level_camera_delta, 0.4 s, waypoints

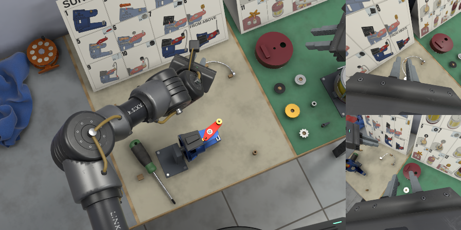R 339 1159 577, -65 71 28, 40 0 91, 30. L 55 1247 560, 20 71 68, 91 12 -40, 15. Base. Camera 1372, -1 95 31, 100 1 0

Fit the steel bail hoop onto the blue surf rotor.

R500560500 L501572505 B500500500
